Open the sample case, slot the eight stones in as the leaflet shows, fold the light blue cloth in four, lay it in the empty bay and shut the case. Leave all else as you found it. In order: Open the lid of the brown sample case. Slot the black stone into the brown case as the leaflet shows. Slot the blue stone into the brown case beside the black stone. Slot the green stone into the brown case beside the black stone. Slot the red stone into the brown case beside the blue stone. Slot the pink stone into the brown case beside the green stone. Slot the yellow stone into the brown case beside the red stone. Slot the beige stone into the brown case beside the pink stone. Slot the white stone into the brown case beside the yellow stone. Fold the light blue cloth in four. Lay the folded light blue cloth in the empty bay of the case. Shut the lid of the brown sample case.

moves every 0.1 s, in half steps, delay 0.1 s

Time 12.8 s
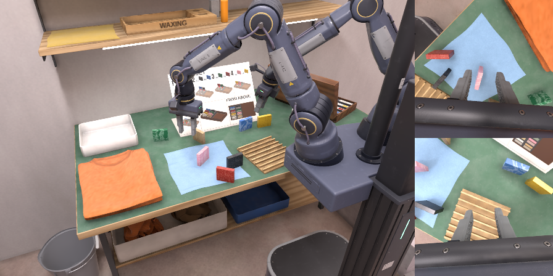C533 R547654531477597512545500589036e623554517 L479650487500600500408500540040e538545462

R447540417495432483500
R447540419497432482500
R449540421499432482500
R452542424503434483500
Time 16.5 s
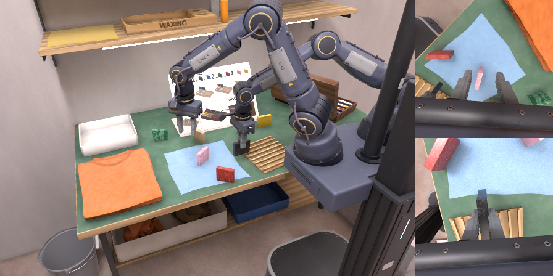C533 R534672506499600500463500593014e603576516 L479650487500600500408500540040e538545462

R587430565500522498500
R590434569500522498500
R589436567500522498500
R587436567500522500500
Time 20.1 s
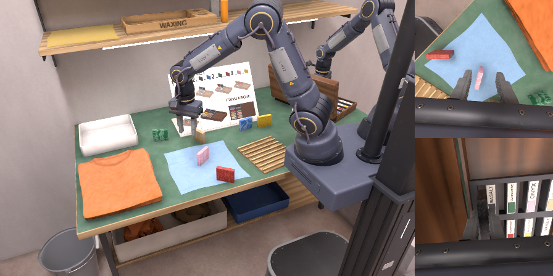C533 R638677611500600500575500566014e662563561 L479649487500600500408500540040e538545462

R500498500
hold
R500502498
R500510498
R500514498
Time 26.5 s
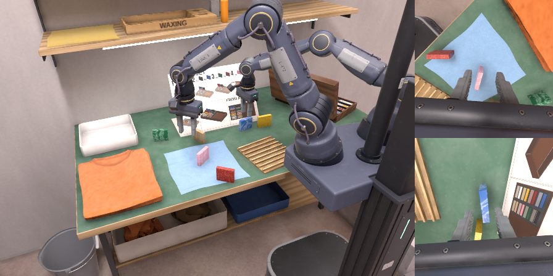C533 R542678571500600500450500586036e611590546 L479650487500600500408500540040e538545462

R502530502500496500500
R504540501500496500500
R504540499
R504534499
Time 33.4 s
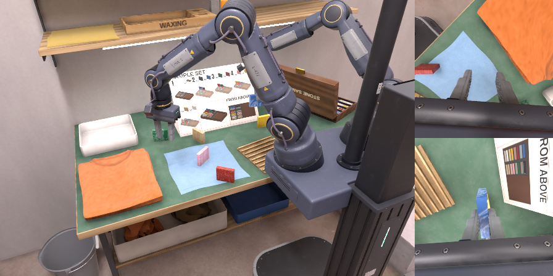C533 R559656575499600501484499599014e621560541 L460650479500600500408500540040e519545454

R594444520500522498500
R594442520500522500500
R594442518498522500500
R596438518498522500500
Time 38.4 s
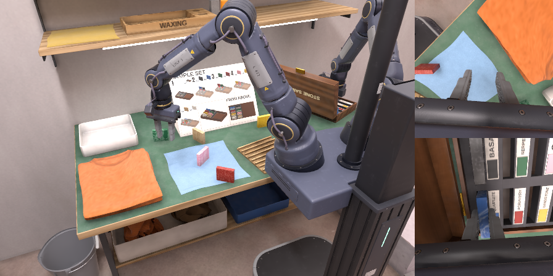C533 R652688594500600500575500566014e660563554 L460650479500600500408500540040e519545454

hold
hold
hold
R500498500500500500522
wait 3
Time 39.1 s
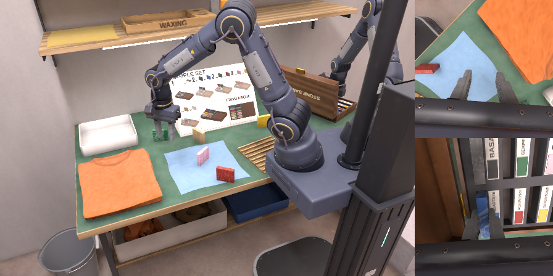C533 R652688594500600500575500566014e660563554 L460649479500600500408500540040e519545454

hold
hold
R502500498
hold
R502492498
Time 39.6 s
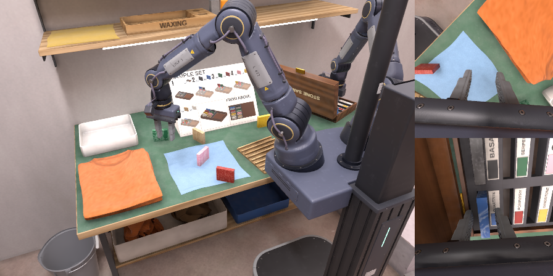C533 R652688594500600500575500566036e660563554 L460649479500600500408500540040e519545454

R502472498
R504450501
R509430507500498500500
R515418518500494500500
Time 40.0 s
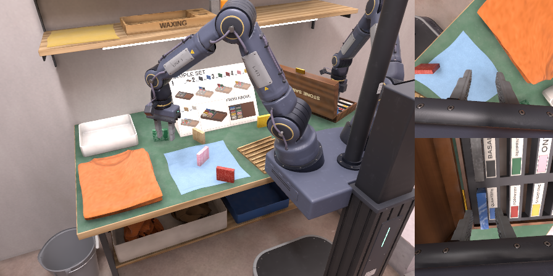C533 R653678595500600500575500566036e662557548 L460649479500600500408500540040e519545454

R521414533500490500500
R518410538500488500500
R505404530500486500500
R484406515500486500500
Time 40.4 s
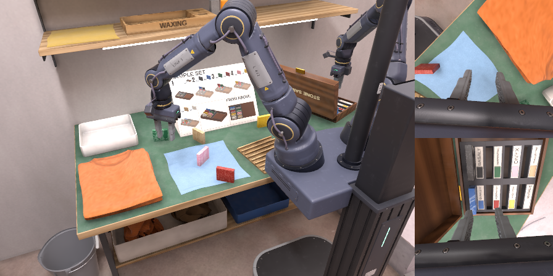C533 R656658602500600500569500573036e666551541 L460649479500600500408500540040e519545454

R465410495500488500500
R449418482500488500500
R437424469500486500500
R427434463500486500500
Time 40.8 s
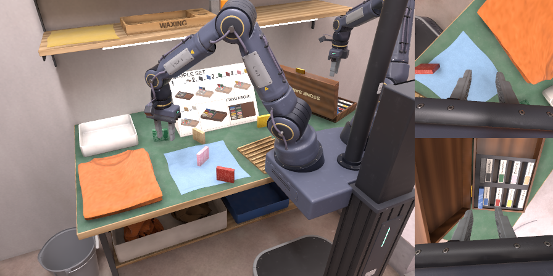C533 R645640599500600501561500579036e665546532 L460649479500600500408500540040e519545454

R423446457500488500500
R420456454500488500500
R416470452498486500500
R412488453498486500500
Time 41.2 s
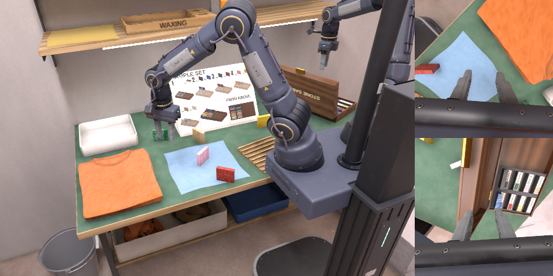C533 R627630590500600500553500585036e663543526 L460649479500600500408500540040e519545454

R412510453500486500500
R414528457500486500500
R423548463500488502500
R431564470500488502500
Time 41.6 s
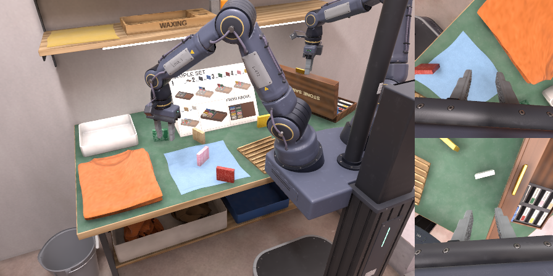C533 R608636581500600500544499590036e655543529 L460650479500600500408500540040e519545454

R442572481500488500500
R460568488500490500500
R475552494500492502500
R488530498
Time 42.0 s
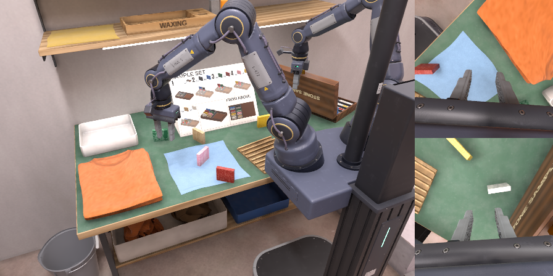C533 R597650578500600500537500593036e646547535 L460650479500600500408500540040e519545454

R498512498500498502500
R502502498
hold
hold
hold
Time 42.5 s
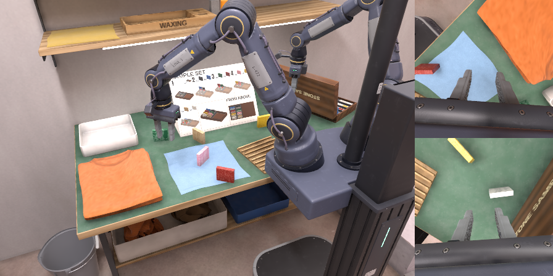C533 R597652578500600500536500593036e645548536 L460650479500600500408500540040e519545454

hold
R504498499
hold
R504500499
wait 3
B500503500
B500510500
B499520500
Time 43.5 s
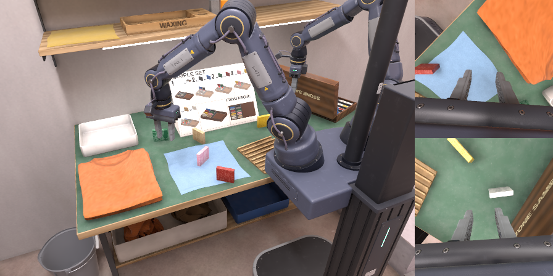C533 R596652578499600500536500593036e644548535 L459649479500600500408500540040e518545454

B498529500
B498536500
B498543500
B498550500
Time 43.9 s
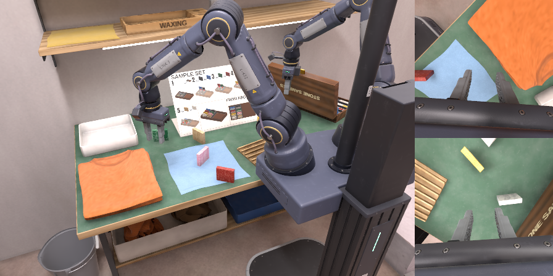C533 R584652572499600500536500593036e630548529 L447649473500600500408500540040e504545447

B498556500
B497561500
B497564499
B497566499
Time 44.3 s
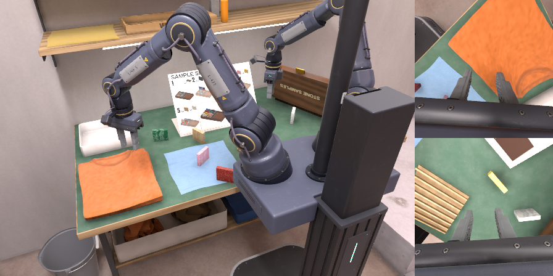C533 R561652562500600500536500593036e606548518 L424650463500600500408500540040e480545437

B497570500
B497570500
B497570500
B496567500
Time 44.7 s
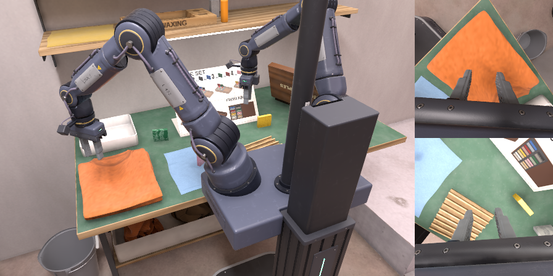C533 R533652550500600500537500593036e578548506 L396650451500600500408500540040e452545425

B497564500
B497559500
B497555500
B498549500
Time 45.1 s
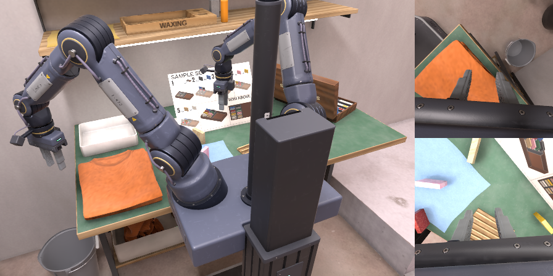C533 R508652539500600500536500593036e554548495 L371650440500600500408500540040e428545414

L502498498 B499542500
B498536500
B498527500
B499518500
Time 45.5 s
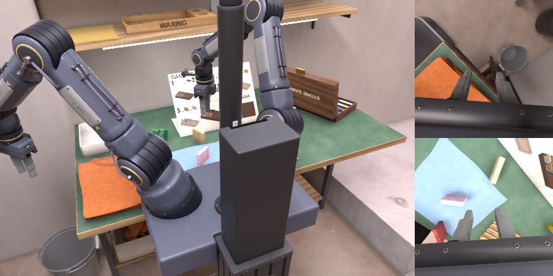C533 R491652532500600500537500593036e539548489 L354650433500600500408500540040e413545407

B500509500
hold
hold
hold
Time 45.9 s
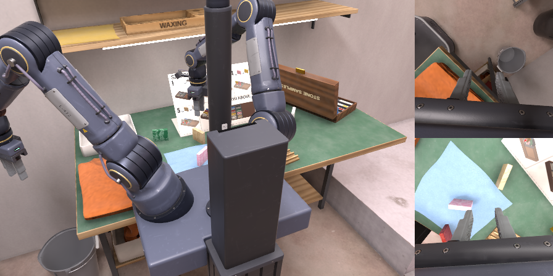C533 R489652530500600500537500593036e537548488 L351649432500600500408500540040e411545406

hold
R483504507500494500500
R464512516500488500500
R443520525500484500500
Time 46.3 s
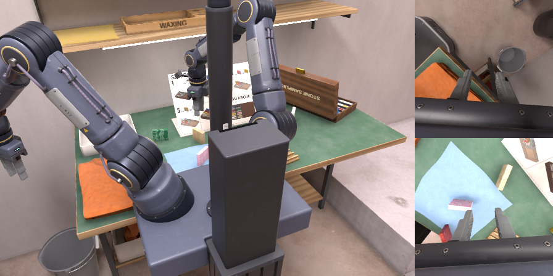C533 R486653531500600500534500594036e534550490 L351650431500600500408500540040e411545406

R430526531500480500500
R424530534500476500500
R422530534500474500500
R420532535500474502500
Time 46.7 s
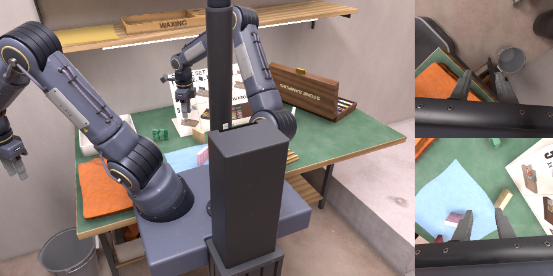C533 R470659539501600500518500598036e521561499 L351650431500600500408500540040e411545406

R420532535502476502500
R421534537502476502500
R423536536500476502500
R434542532500478500500
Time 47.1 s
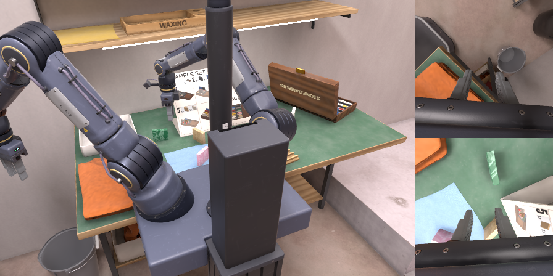C533 R452667547500600500499500600036e507578505 L351650431500600500408500540040e411545406

R447546524502484500500
R470540515502492502500
R487530506
R498516502
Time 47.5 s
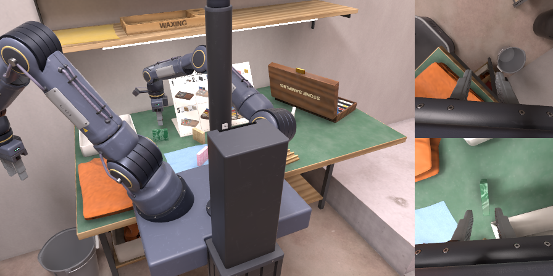C533 R442676552501600500489500599036e499590507 L351650431500600500408500540040e411545406

hold
hold
hold
R498514498
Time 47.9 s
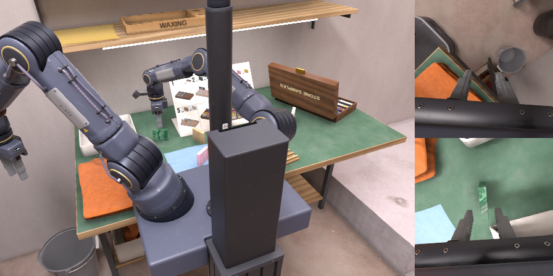C533 R441678552500600500489500599036e499591507 L351650431500600500408500540040e411545406

R495530497500498500500
R497540496
R500540498
R502534500
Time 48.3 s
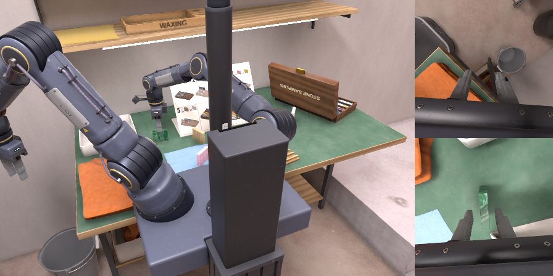C533 R440686552500600500488500599036e497596508 L351650431500600500408500540040e411545406

R502524500500500502464
R502512498
R502504498
hold
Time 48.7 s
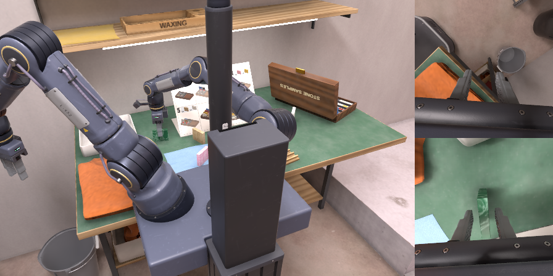C533 R440690552500600500488500599036e497598508 L351650431500600500408500540040e411545406

hold
hold
hold
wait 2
R506474497
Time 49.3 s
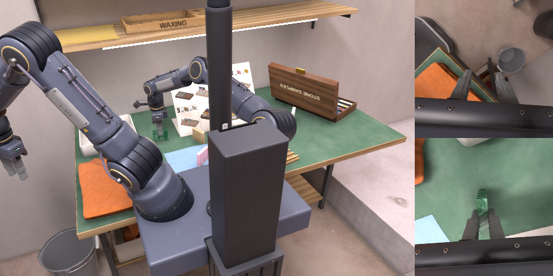C533 R440690552500600500488500599014e497598508 L351650431500600500408500540040e411545406

R512448498500502500500
R536430494500508500500
R561424491500514500500
R584432491500518500500
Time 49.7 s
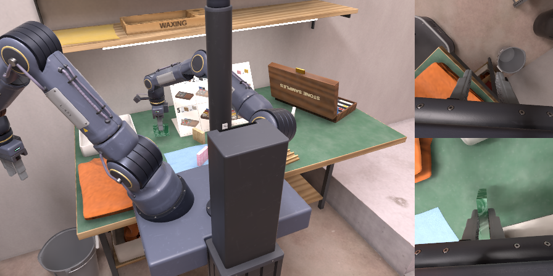C533 R445679551500600500492500600014e504584507 L351650431500600500408500540040e411545406

R595448489498520498500
R601456488498522500500
R603458488500522500500
R604454490500520500500
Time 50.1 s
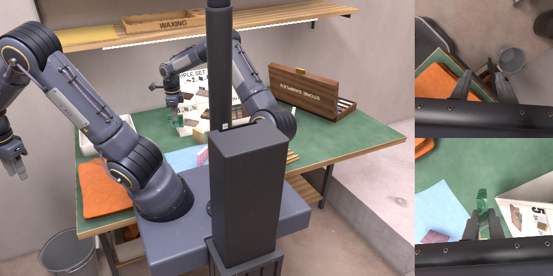C533 R466667549499600500508500600014e520567504 L351650431500600500408500540040e411545406

R600452495498520498500
R599446501500522498500
R596442503500522500500
R588440505500520500500
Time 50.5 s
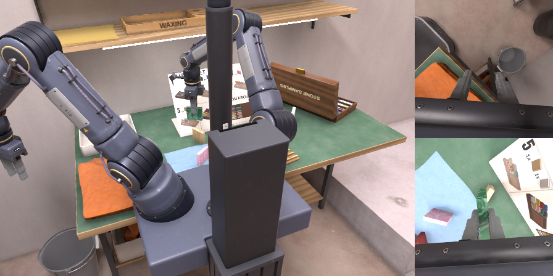C533 R487657548500600501523500597014e535556498 L351650431500600500408500540040e411545406

R584444507500518500500
R561458505498514500500
R541472504498508500500
R523486503500504498500 L502498500
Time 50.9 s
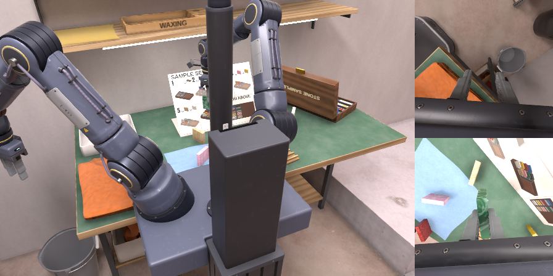C533 R502647549499600500535501594014e544551493 L351649431500600500408500540040e411545406

hold
hold
hold
hold
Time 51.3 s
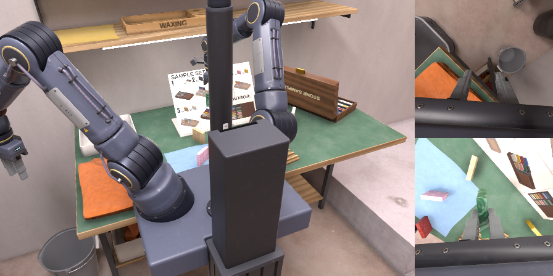C533 R504646549500600500536500593014e544551493 L351649432500600500408500540040e411545406

B500495500
B500486500
B501476500
R508498501 B501467500
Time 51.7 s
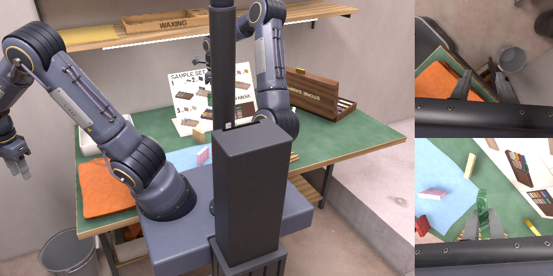C533 R509646551500600500536500593014e550551495 L356650434500600500408500540040e416545409

B501459500
B501451500
B501445500
B501440500
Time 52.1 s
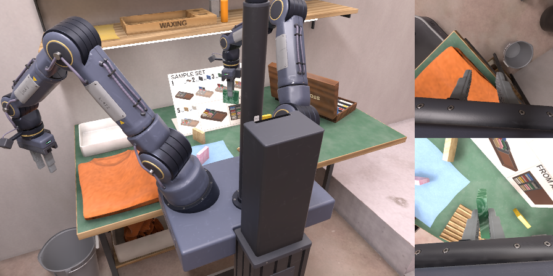C533 R528646560500600500536500593014e569551503 L376649442500600500408500540040e436545416

B501435499
B501434499
B501431500
B501433500
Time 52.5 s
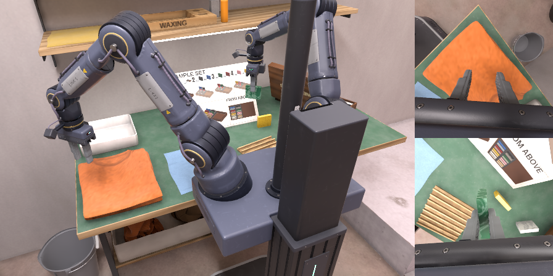C533 R555646571500600500536500593014e596551514 L403649453500600500409500540040e462545428

B501434500
B502438500
B502444500
B501449500
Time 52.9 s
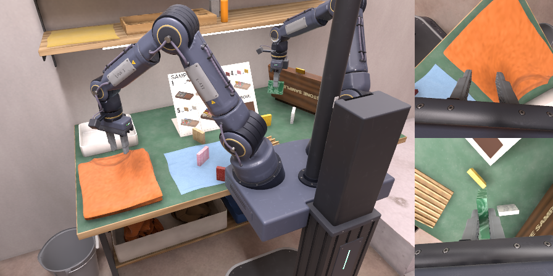C533 R581646581500600500536500593014e621551524 L428649464500600500409500540040e488545438

B500457500
B500466499
B501474499
B501483500
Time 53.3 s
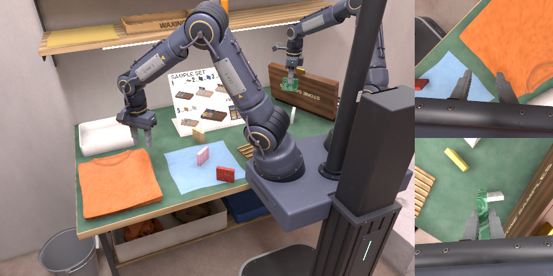C533 R596646587500600500536500593014e636551530 L443649470499600500409499541040e502545444

hold
hold
hold
hold
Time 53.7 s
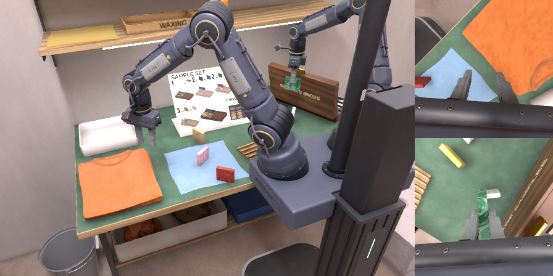C533 R597646587500600500536500593014e637551531 L444650470500600500409500540040e504545445

hold
R509478493500502500500
R516456483500506502500
R529434477500510502500
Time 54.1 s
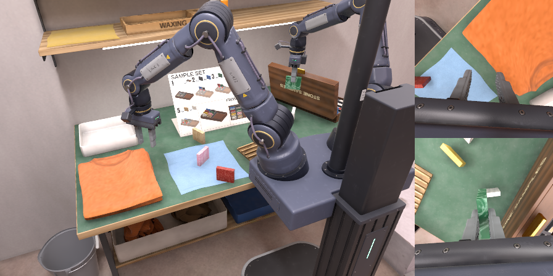C533 R598641586500600500538500593014e639549528 L444649470500600500409500540040e504545445

R543422475500512500500
R557424487500514500500
R569430503500514500500
R580450520500514500500
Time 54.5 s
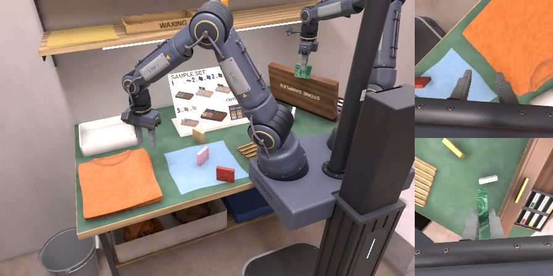C533 R610625584499600500547500588014e648544518 L444649470500600500409500540040e504545445

R588468533500514500500
R590490543500514500500
R586512547500514498500
R576538547500514498500
